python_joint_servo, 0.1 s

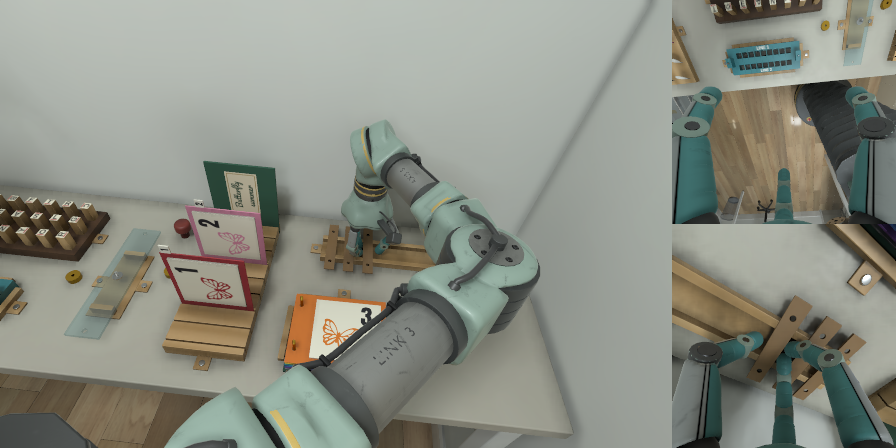R joints 72 71 -76 77 -127 104 86, 462 -558 21, 0 0 -100, 39 92 0, 20, tips 0 -36 147, 8 5 146, -8 5 147. L joints 123 32 -97 89 -107 127 -76, 484 165 328, 0 0 -100, 0 -100 0, 142, tips 0 82 147, 71 -41 147, -71 -41 147. Torso joints 295. Base. Camera 13 -316 595, 65 -26 -71, -32 -94 5
right.servo_j([1.256, 1.247, -1.321, 1.352, -2.225, 1.807, 1.499])
right.gripper.move(0.020)
right.move_thumb(0.000, -0.036, 0.147)
right.move_index(0.008, 0.005, 0.146)
right.move_middle(-0.008, 0.005, 0.147)
left.servo_j([2.153, 0.551, -1.686, 1.549, -1.864, 2.213, -1.334])
left.gripper.move(0.142)
left.move_thumb(0.000, 0.082, 0.147)
left.move_index(0.071, -0.041, 0.147)
left.move_middle(-0.071, -0.041, 0.147)
torso.move(0.295)
base.move(0.000, 0.000, 0.000)

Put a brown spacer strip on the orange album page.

right.gripper.move(0.001)
right.move_thumb(0.000, -0.031, 0.147)
right.move_index(0.004, 0.003, 0.146)
right.move_middle(-0.004, 0.002, 0.147)
